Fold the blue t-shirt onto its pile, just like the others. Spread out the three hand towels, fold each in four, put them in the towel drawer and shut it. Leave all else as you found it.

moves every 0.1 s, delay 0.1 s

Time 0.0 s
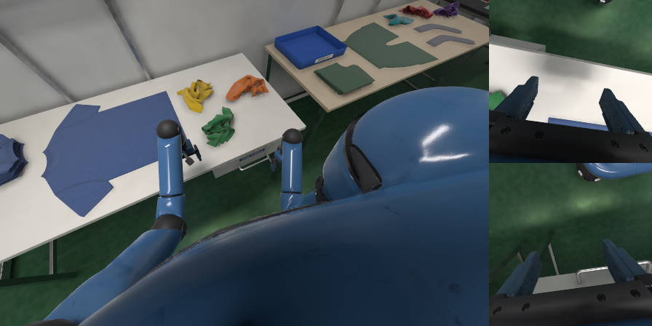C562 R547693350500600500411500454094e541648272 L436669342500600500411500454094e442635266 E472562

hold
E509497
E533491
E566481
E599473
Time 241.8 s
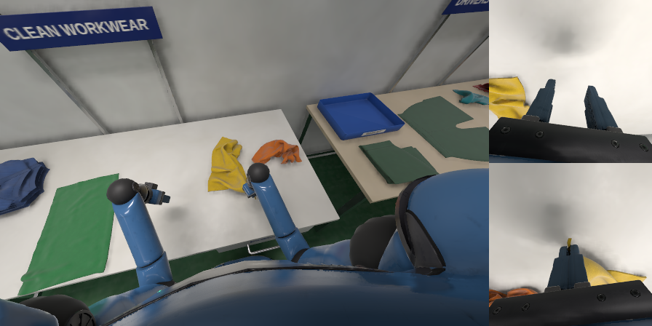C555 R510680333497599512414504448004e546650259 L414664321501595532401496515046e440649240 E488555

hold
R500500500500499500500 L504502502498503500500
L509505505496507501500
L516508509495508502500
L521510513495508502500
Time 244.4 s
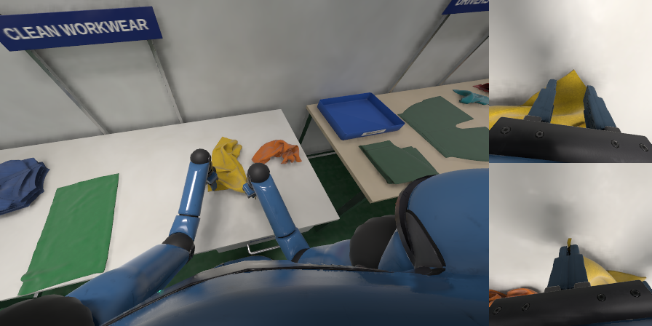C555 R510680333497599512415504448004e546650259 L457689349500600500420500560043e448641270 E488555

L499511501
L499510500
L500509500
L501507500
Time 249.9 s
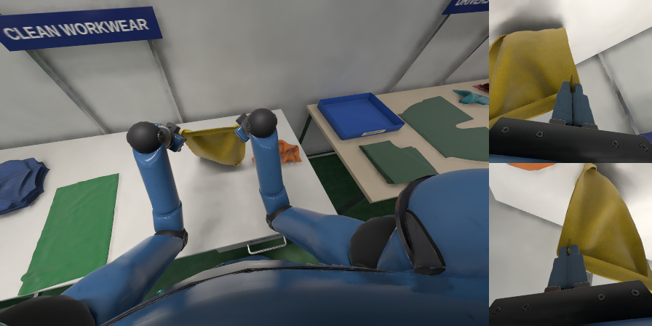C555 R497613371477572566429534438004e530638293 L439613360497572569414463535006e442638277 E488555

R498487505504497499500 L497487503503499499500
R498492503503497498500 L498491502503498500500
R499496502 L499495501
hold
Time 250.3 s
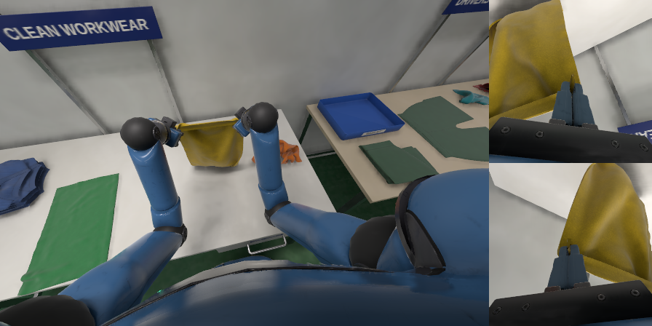C555 R496608373475569568432538437004e528636296 L438608362496569572413462532006e442636279 E488555

hold
hold
hold
R501497499 L499498500
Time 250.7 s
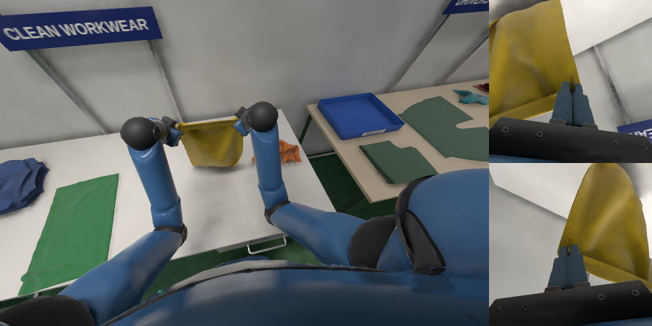C555 R496608374475569568432538437004e528636297 L438607362496569572413462531006e442636280 E488555

R501492499e500493500 L499493500e499493499
R500485500e501485499 L500485499e500485498
R500479500e500479500 L500479499e500480499
R501475499e499477503 L500475499e500477503
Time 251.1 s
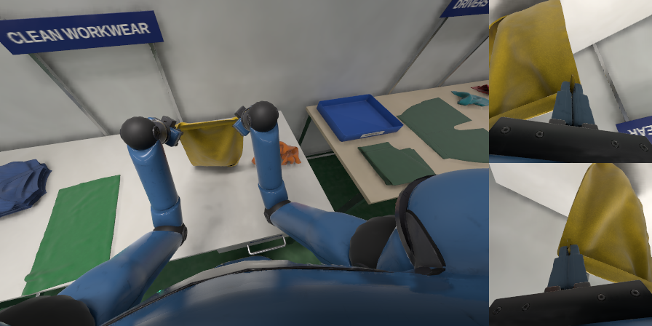C555 R496607373475569568432538437004e528636297 L438607362496569572413462532006e442636280 E488555

R501474499e498477504 L500474499e499477505
R500477500e499479502 L500477500e499479503
R500482500e500481499 L500481500e500481499
R500481500e500480500 L500480500e500480499
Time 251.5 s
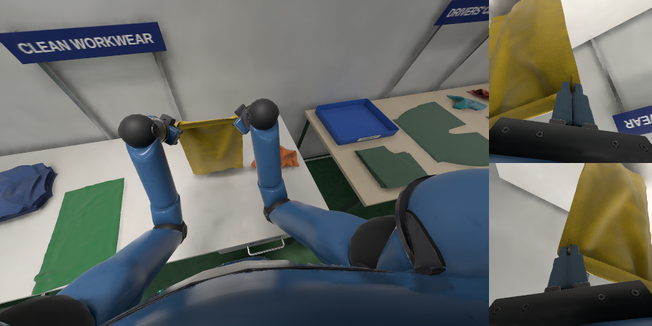C555 R496606373475569568432538437004e528636298 L438606362496569572413462532006e442636281 E488555

R500480499e500480500 L500479499e499480500
R501480499e501481500 L500480499e499481499
R501481499e501481499 L499481499e499481499
R500480500e500480500 L499480500e499480499
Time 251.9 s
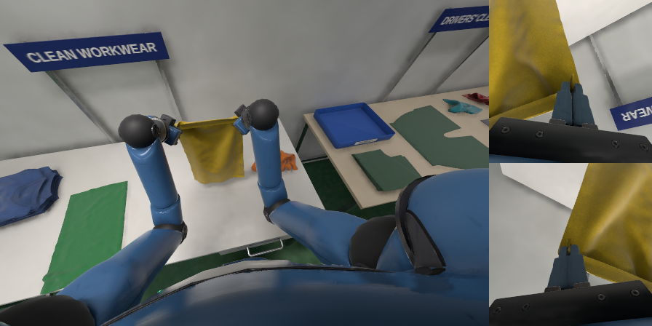C555 R496606373475569568432538437004e528635298 L438606362496569572413462532006e442635281 E488555

R500480500e500480500 L500480500e500480499
R500482500e501481498 L500483500e500482497
R501488500e503486495 L500488500e500486494
hold
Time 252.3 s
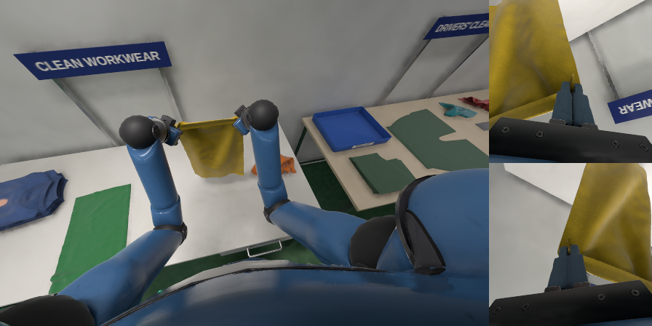C555 R496607373475569568432538437004e528637298 L438607362496569572413462532006e442637280 E488555

L500499499
hold
hold
R500499500
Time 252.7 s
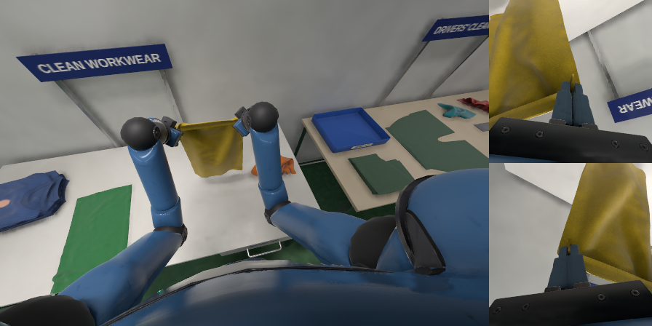C555 R496608374475569568432538437004e528636297 L438608362496569572413462532006e442636280 E488555

hold
hold
hold
hold
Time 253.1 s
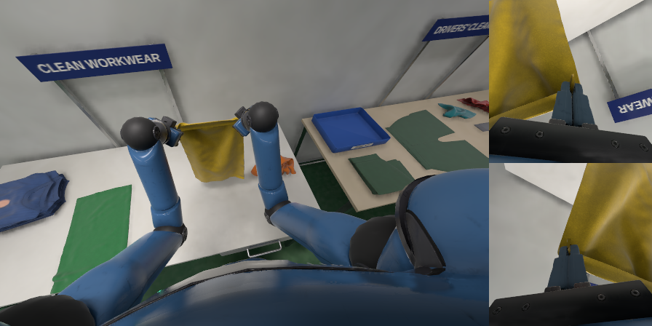C555 R496608373475569568432538437004e528636297 L438608362496569572413462532006e442636279 E488555

hold
hold
hold
hold
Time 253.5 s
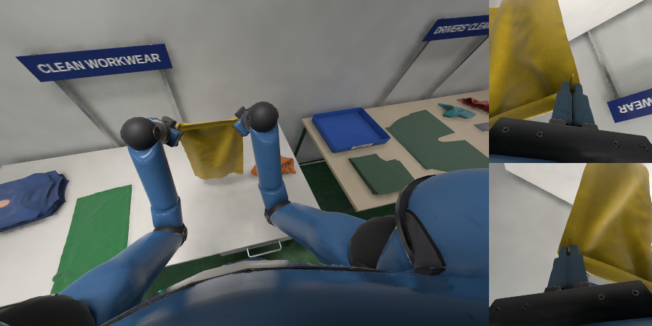C555 R496608373475569568432538437004e528636297 L438608362496569572413462532006e442636279 E488555

hold
hold
hold
hold
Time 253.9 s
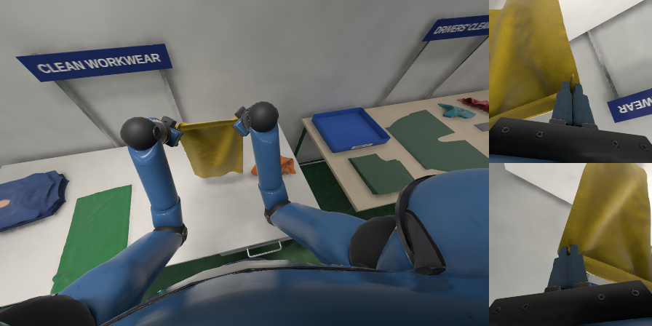C555 R496608373475569568432538437004e528636297 L438608362496569572413462532006e442636280 E488555

hold
B500501500
B500506500
B501515500
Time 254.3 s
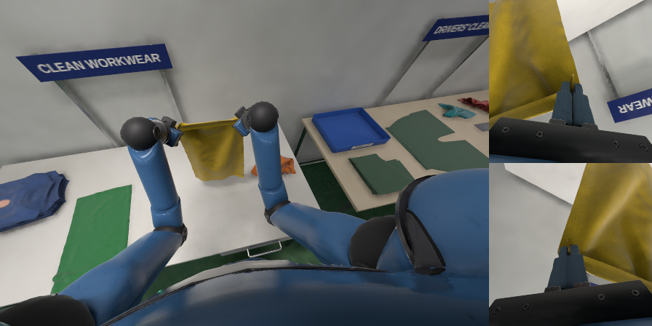C555 R496608373475569568432538437004e528636297 L438607362496569572413462532006e442636279 E488555

B502524499
B502533499
B503542500
B503549500
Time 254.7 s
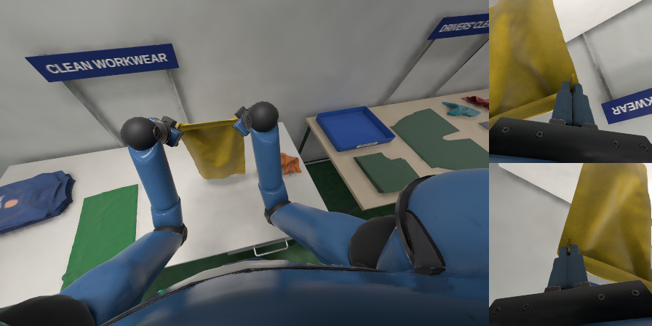C555 R496608373475569568432538437004e527636297 L437607362496569572413461532006e440636279 E488555

B504554499
B504556499
B504558499
B503558499
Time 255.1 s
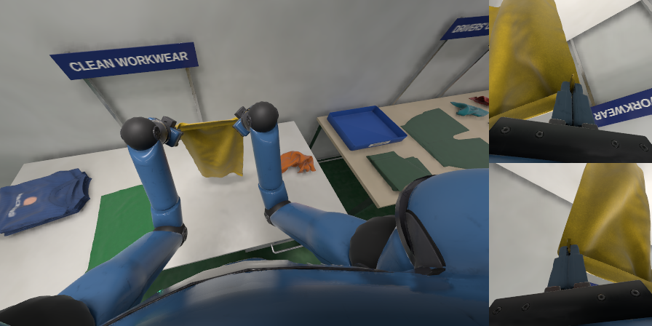C555 R496608373475569568432538437004e532636297 L438608362496569572413462531006e445636280 E488555

B504557499
B504554499
B503549499
B502542499
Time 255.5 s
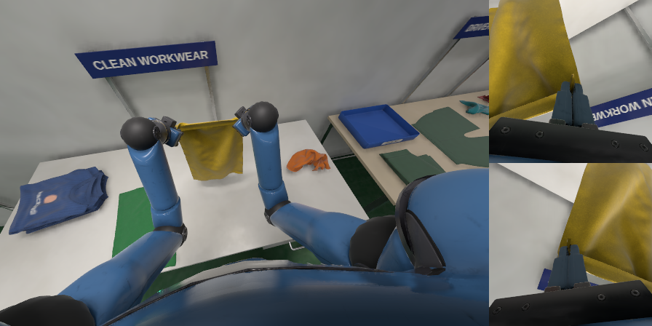C555 R497608373476569568432538437004e532636297 L438608362496569572413462532006e445636280 E488555

B502534499
B502526500
B502517500
hold
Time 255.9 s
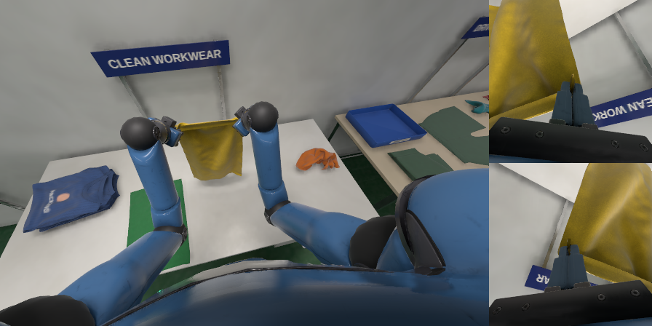C555 R497608374476569568432538437004e530636297 L438608362496569572413462532006e443636280 E488555

hold
hold
hold
hold
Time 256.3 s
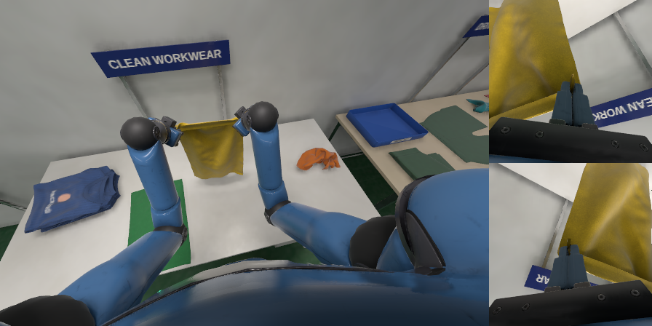C555 R496608373475569568432538437004e528636297 L438607362496569572413462532006e441636279 E488555

hold
hold
hold
hold
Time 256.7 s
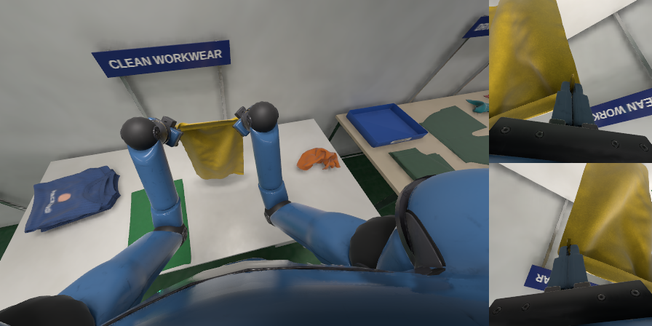C555 R497608373475569568432538437004e529636297 L438608362496569572413462531006e442636280 E488555

hold
hold
hold
hold
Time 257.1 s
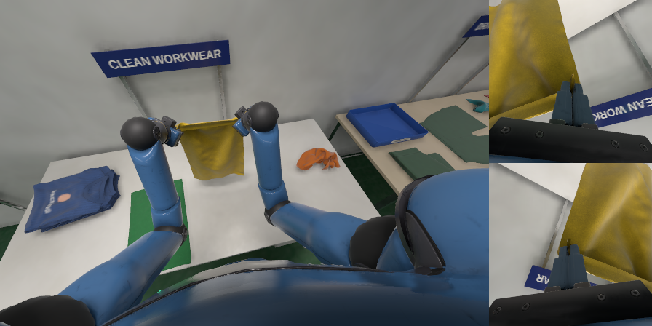C555 R496608373475569568432538437004e528636297 L438607362496569572413462532006e441636279 E488555

R499500504499500499500 L498500504499500500500
R499501510498500499500 L499501510497500500500
R499501518497500499500 L498501518497500499500
R499502526497500499500 L498502525497500499500
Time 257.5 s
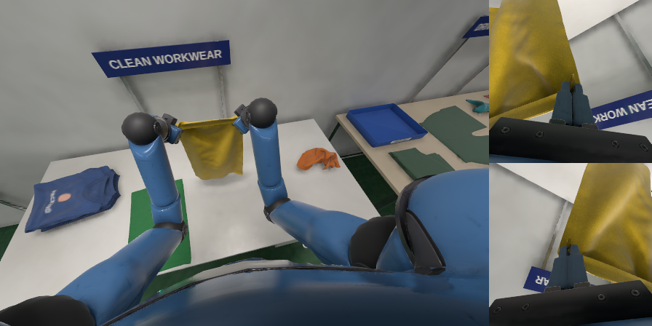C555 R496608377476571567432537436004e528635299 L438608365496571570413463533006e442635282 E488555

R498502532497500499500 L497502532497500500500
R497502536497500499500 L496502536497500500500
R496502539498500499500 L495502538497500500500
R496502540498500499500 L495502539497500500500
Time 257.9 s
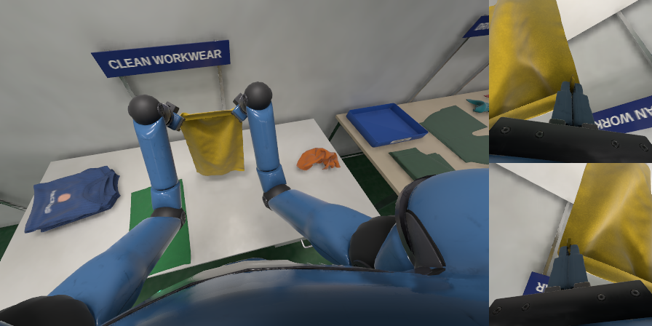C555 R495609389477574563433535435004e527629307 L436609377497574567413465535006e440629290 E488555

R497503539497500499500 L495503539498500499500
R498503538497499499500 L496503537498500499500
R497503533498499499500 L497503532497499500500
R498503528498500499500 L497503527497499500500
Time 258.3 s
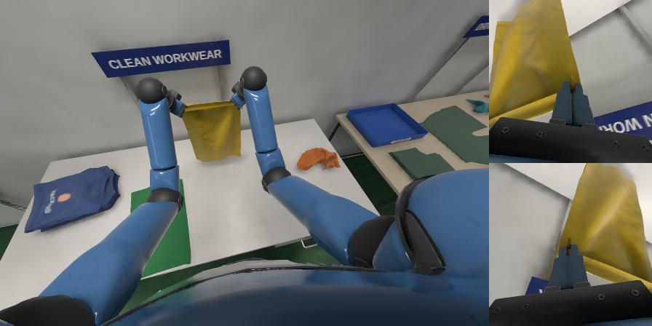C555 R493611408477578559434532432004e526620317 L434611396498578563413468536006e439620299 E488555

R499503520497500499500 L498503519498500500500
R500503511497500499500 L498504511498500500500
R500505503 L499505504498500500500
R501506498 L500506498
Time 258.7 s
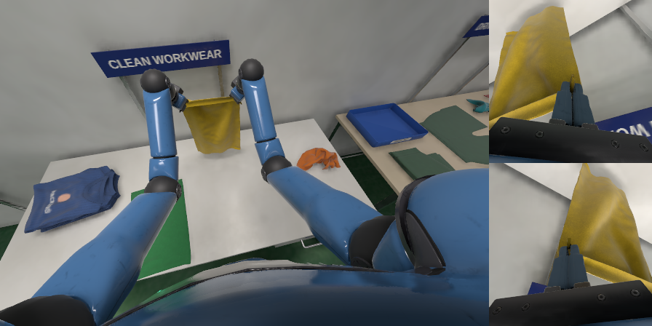C555 R493613416479580555434530431004e526613322 L433613404497581559412470538006e439613304 E488555

R501508496499500500500 L500507495500500499500
R502510495498500499500 L501509494499500499500
R502512492498500499500 L501512492498500500500
R503514488497499499500 L502514489497500501500
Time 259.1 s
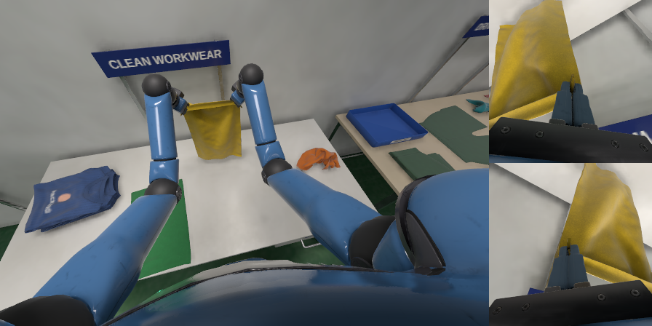C555 R493617415479581554434529430004e526615322 L434617402498582558412471538006e439615304 E488555

R504516484497499498500 L503516484496501501500
R505518480497499498500 L504518479496501500500
R505519475496499498500 L505519475496501500500
R506520472496499498500 L506520472496501500500
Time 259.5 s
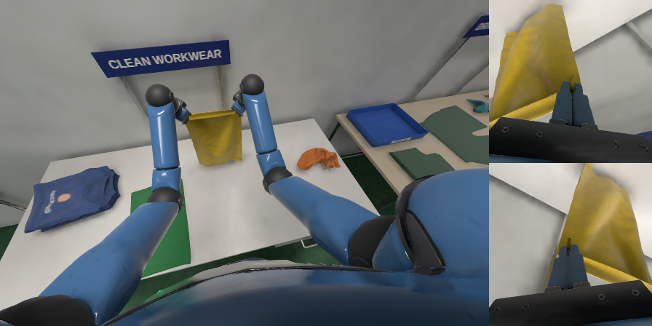C555 R495625407480584550436528428004e527621317 L435625395499585553413473541006e440620299 E488555

R507522470497499498500 L506522470496500500500
R507523470497499498500 L507523470496500500500
R507523470496499498500 L507523470496501500500
R506523471496499498500 L506523471496501500500
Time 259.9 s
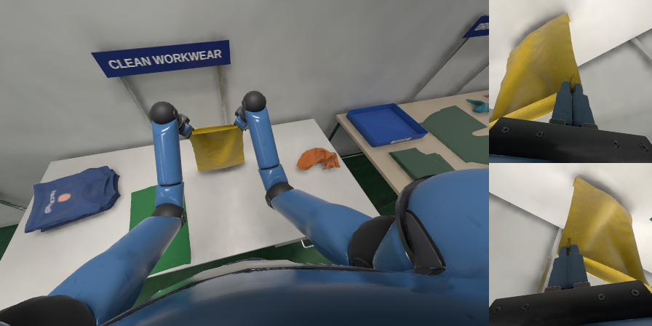C555 R497635394482587546438526426004e530629308 L438635382499587548413475543006e441629290 E488555

R506524471496499498500 L506524471496501500500
R506524471496500498500 L506524471496501500500
R507524470496499498500 L506525469495501500500
R506523471496499499500 L506523471496501500500
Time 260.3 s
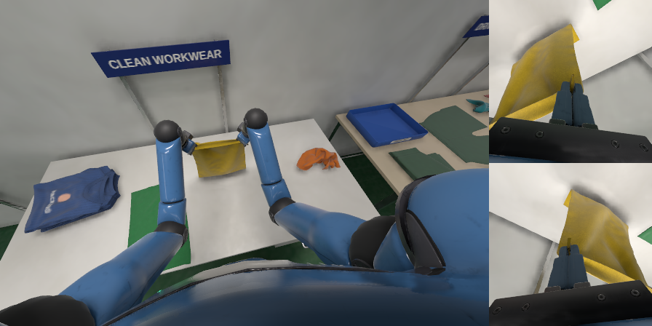C555 R500645381484590541439523424004e532637297 L441645369500590543414478546006e442637279 E488555

R504515481 L504514482
L501504494499500500500
R500500500499500499500
hold
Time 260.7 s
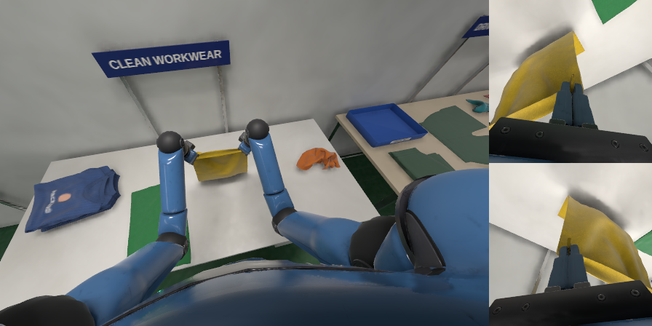C555 R501650375484591538440522423004e535641291 L442650363500591541414479547006e443641272 E488555

R500500501
hold
hold
L500499498
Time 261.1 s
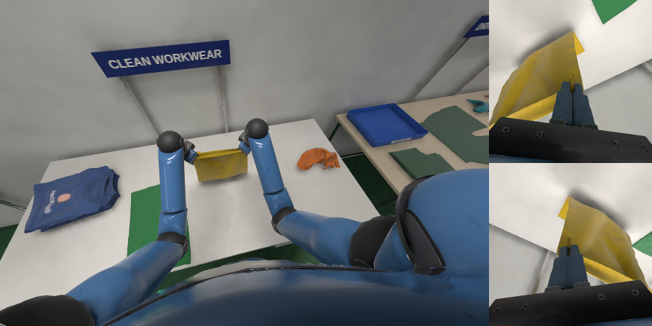C555 R501651375485592537440522423004e535641290 L442651363500591540414479547006e443640272 E488555

R501498499 L500499498
L500499499
R500500500
hold
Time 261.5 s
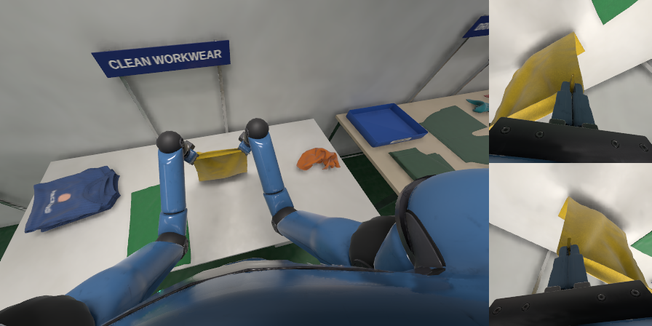C555 R501650375485591537440522423004e534641291 L442650362500591540414479547006e443641272 E488555

hold
R501501497 L500501497
R504511485498499500500 L503511485498500500500
R506522472497499499500 L506522472496501500500
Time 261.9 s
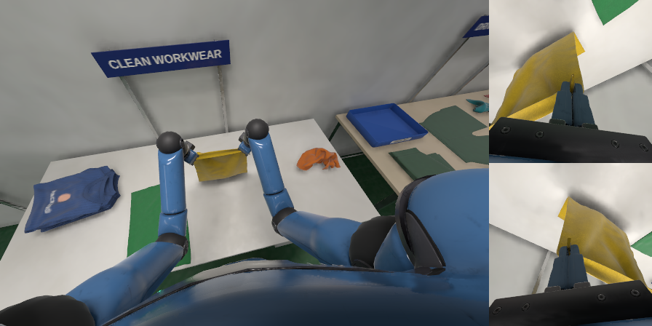C555 R501651373485592537440521423004e535641290 L442651361500592540414479547006e443641271 E488555

R507527466496499498500 L507527466496501500500
R508527464496499498500 L507527464496501500500
R508527465496499498500 L507527465496501500500
R507528466496499498500 L507528466495501500500
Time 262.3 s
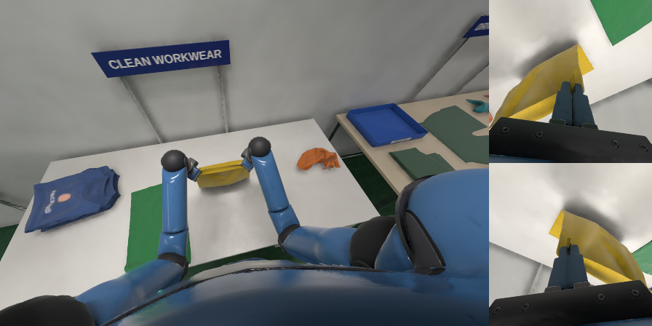C555 R504663359487594532442518421004e539646278 L445663347501594534415482550006e444646258 E488555

R507529467495499498500 L507529467495500500500
R507528468495499499500 L506528468495500500500
R507527468496499499500 L506527468496501500500
R507527469496499498500 L506527468496501500500
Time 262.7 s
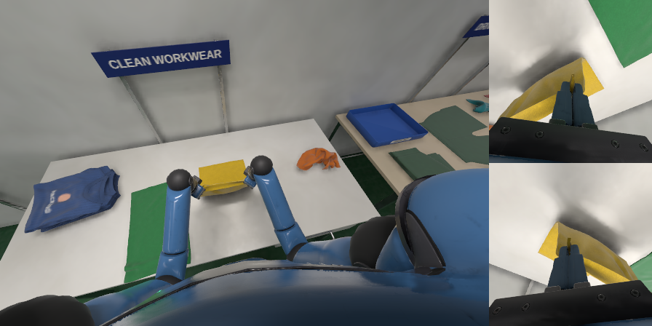C555 R507674346488596526443515419004e545649264 L448674334501596528415485551006e444649243 E488555

R507526470496499498500 L506526470495501500500
R506526472496499498500 L506525472495501500500
R506526473496499498500 L506526473496501500500
R506526474496500498500 L505526473496500501500
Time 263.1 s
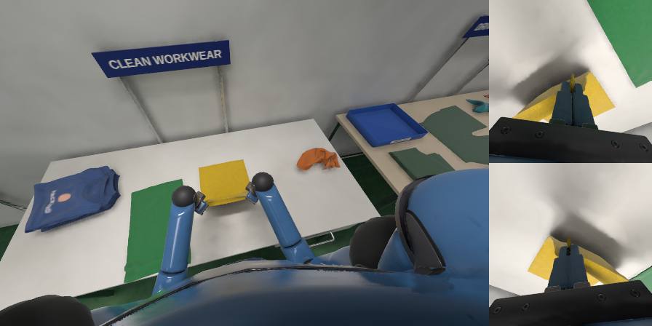C555 R510688331491598520445512418004e550650252 L451688319501598521416489554006e443650231 E488555

R506526474496500498500 L505526473496500501500
R507526473496500498500 L505526473496500500500
R506526473496500499500 L505526474496500500500
R506526474497500499500 L505527474496500500500
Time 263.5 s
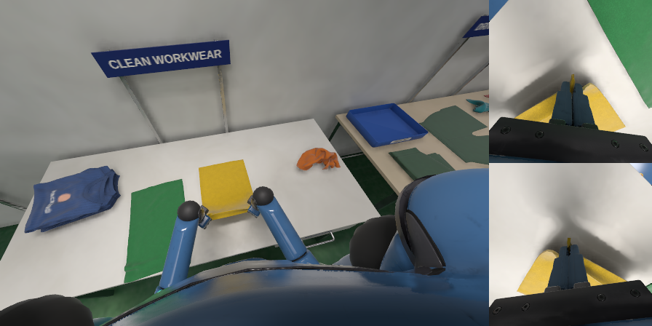C555 R513700319494599514445508417004e555649243 L453699307500599515416492554006e442649220 E488555

R506525476497500498500 L505526475496500500500
R505524477496500498500 L505524477496500500500
R505523479496500498500 L504522479496500500500
R505522481496500498500 L503521481496500500500
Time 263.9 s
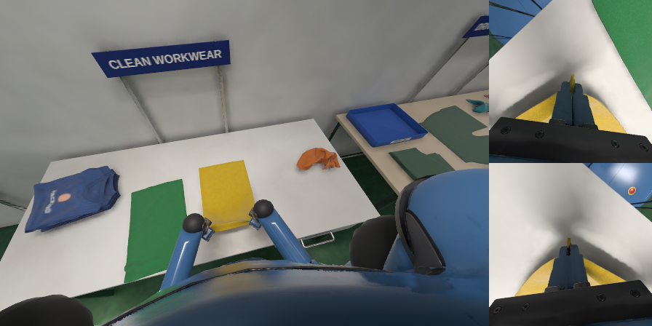C555 R515711309497600509445506417004e560648237 L455711296500600509417495555006e440648213 E488555

R504519483496500498500 L503519484496500501500
R503517486496500498500 L503517486496500501500
R503515488497500499500 L502515488497500500500
R502514491498500500500 L501514490498500499500
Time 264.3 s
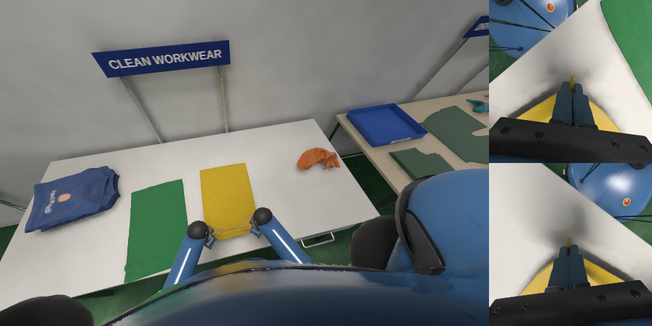C555 R516719302500600504445503417004e562647235 L456719289499600504417497555006e438647211 E488555

R502513492 L501513491498500499500
R503511493499500499500 L501512492
R502508494498500499500 L501508494499500500500
R501506496498500500500 L500505496498500500500
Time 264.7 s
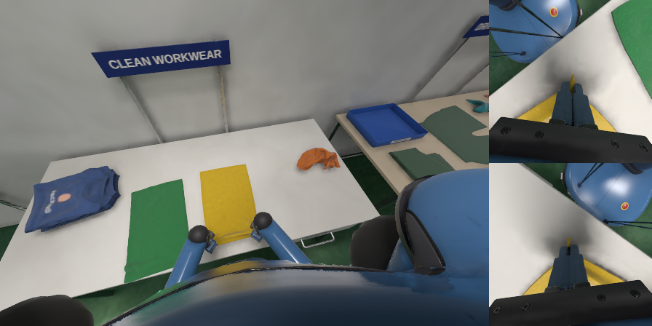C555 R517725298500600502445502417004e563647235 L457725286500600501417499555006e438647210 E488555

hold
hold
L500500500
hold
L499500500
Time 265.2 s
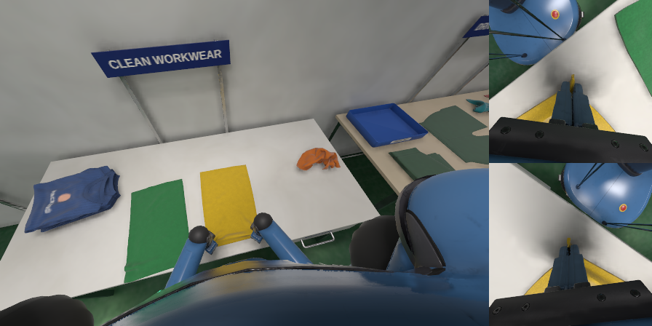C555 R517726297500600501445500417004e563647235 L457726285500600500417500555006e438647210 E488555

R501501500 L499502500
R501504500 L499504499
R501505499 L499505499
R502504499499500500515 L499505499500500500508
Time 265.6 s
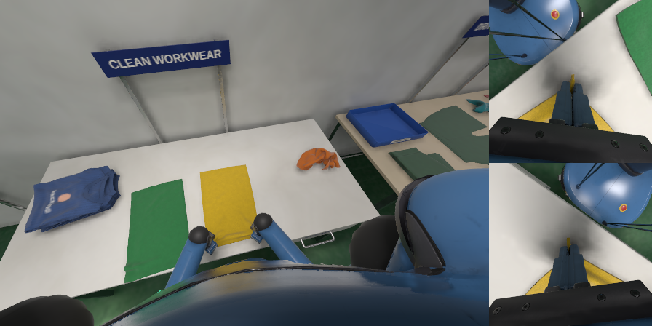C555 R518727297500600501445500417004e563647235 L457727285500600500417500555006e438647210 E488555

R503503498499500500510 L499503498
R503502497500500499516 L498502496500500501513
R504502497 L498502496
R503502498499500500512 L498502496499500500505
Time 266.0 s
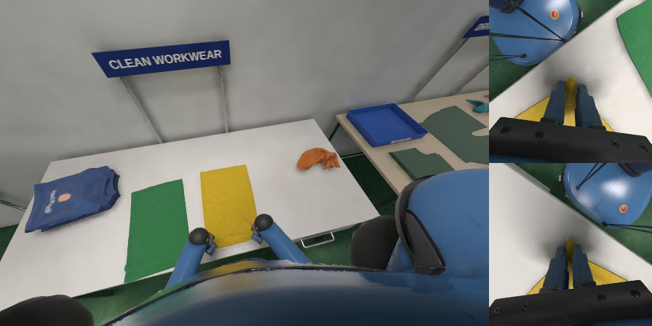C555 R518728297500600501445500417013e563647234 L457728284500600501417500555019e438647210 E488555

R503501497 L498502496
R503501496500500500515 L498502496500500500505
R503501497 L498502496
R503501497500500499505 L499502495499500501506
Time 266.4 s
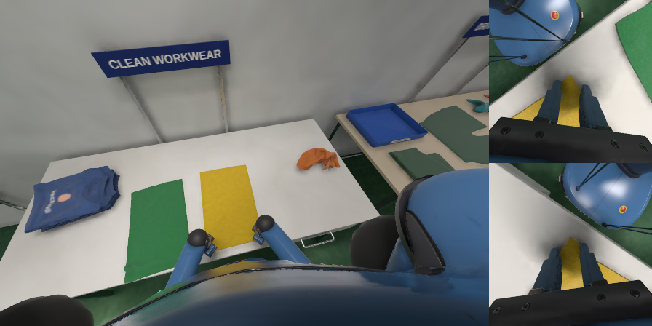C555 R519728296499600500445500417030e564646233 L456728283501600501417500555029e438646208 E488555

R502501497 L499502495
R502501497500500500506 L498502496499500500505
R503501497 L498502496
R503500497 L499500496
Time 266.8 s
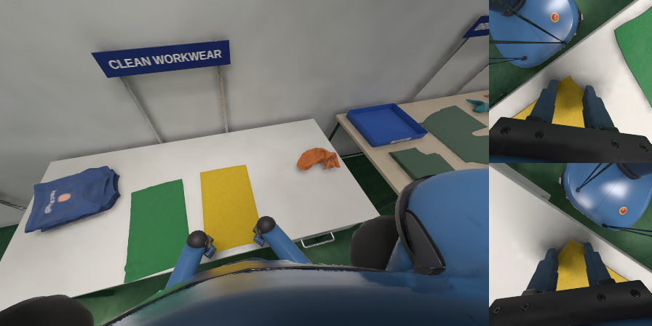C555 R520728295500600501445500417041e565646232 L456728281500600500417500555040e437646207 E488555

R502491498 L499492496
R502482498 L499483497500500500503
R501478498 L499478498
R501477498500500500504 L499477498
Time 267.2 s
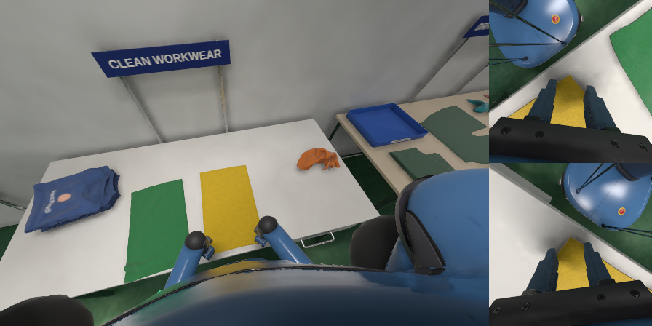C555 R522724294500600500445500417041e566645230 L455724280500600500417500555043e437645204 E488555

R502477499 L500477498
R502480499 L500479498
R501488499 L499488499
R500496500
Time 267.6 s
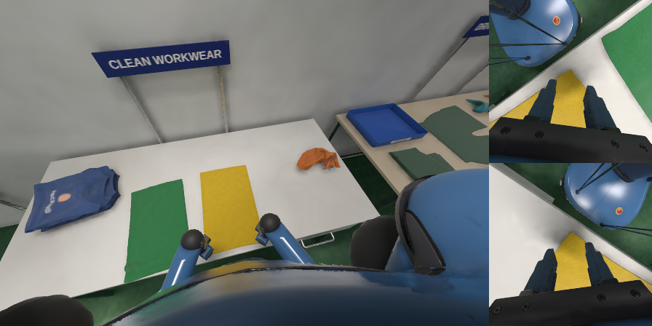C555 R522713293500600501445500417045e567644227 L455713279500600500417500555043e436644202 E488555

L500500500
hold
hold
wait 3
R499501501 L500501501
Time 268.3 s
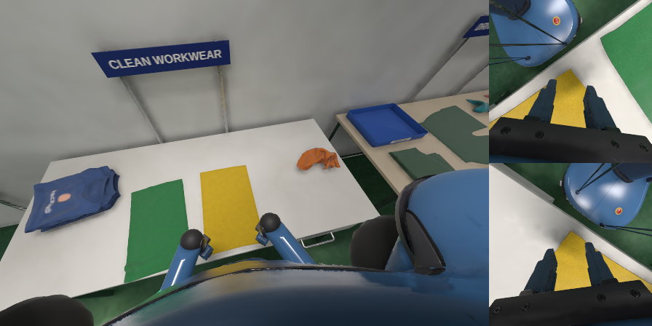C555 R522713293500600500445500417045e567644227 L455713279500600500417500555043e436644202 E488555

hold
L500500501
hold
hold
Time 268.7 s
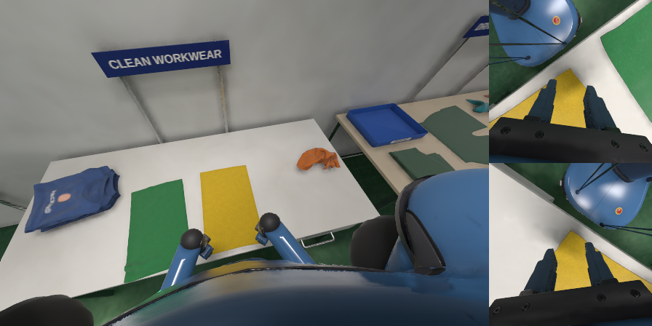C555 R522713293500600500445500417045e567644228 L455714279500600500417500555043e437644202 E488555

hold
B500497500
B500492500
B499487500
B499481500
